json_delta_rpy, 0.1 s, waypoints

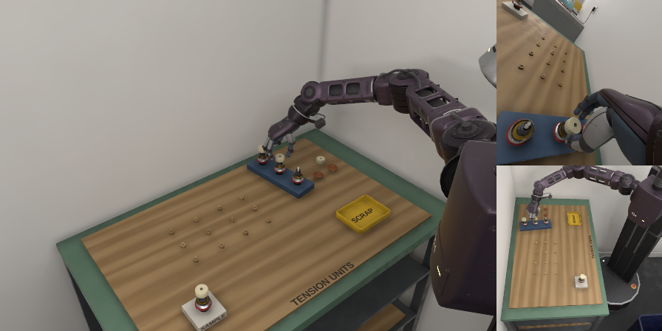R 465 -514 94, 1 0 -100, 91 41 1, 34, tips 13 16 104, 20 62 105, 5 63 105, -8 34 56, -18 33 50. Base. Camera 292 563 837, 20 -79 -58, -97 -23 -2

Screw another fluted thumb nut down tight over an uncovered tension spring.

{"arm": {"position": {"x": 0.0, "y": 0.2, "z": -4.1}, "rotation": {"roll": 0.0, "pitch": 0.1, "yaw": 9.7}, "grip": 0.43, "thumb": {"thumb_x": -0.5, "thumb_y": 0.0, "thumb_z": 0.0}, "index": {"index_x": 0.1, "index_y": -0.3, "index_z": 0.2}, "middle": {"middle_x": 0.6, "middle_y": 0.1, "middle_z": -0.1}, "ring": {"ring_x": 0.0, "ring_y": 0.0, "ring_z": 0.1}, "little": {"little_x": 0.6, "little_y": 0.1, "little_z": 0.1}}, "base": {"forward": 0.3, "left": -0.2, "turn_left": 0.0}}
